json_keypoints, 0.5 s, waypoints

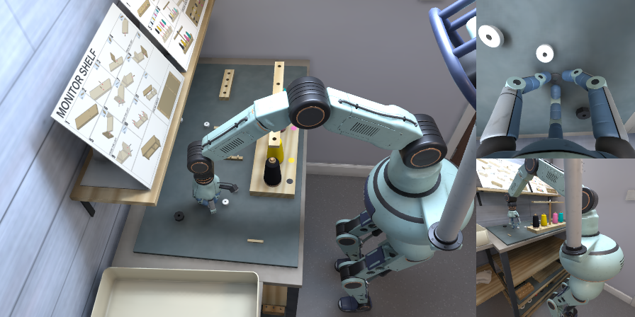R 597 64 887, 0 0 -100, 64 77 0, 20, tips 0 -17 147, 18 10 147, -14 8 147. Base. Camera 374 771 2053, 10 -61 -79, -100 -6 -8
{"arm": {"points": [596.0, 64.2, 1007.2, 583.7, 49.0, 887.1, 609.4, 79.9, 887.3], "thumb": [0.0, -17.0, 146.9], "index": [18.1, 10.0, 147.1], "middle": [-14.5, 8.5, 146.9]}, "base": [0.0, 0.0, 0.000]}

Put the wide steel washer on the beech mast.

{"arm": {"points": [596.5, 63.3, 1004.1, 590.8, 55.4, 884.1, 603.6, 70.7, 884.1], "thumb": [0.0, -5.8, 147.0], "index": [9.4, 5.5, 147.0], "middle": [-5.7, 3.3, 147.2]}, "base": [0.0, -0.2, 0.000]}
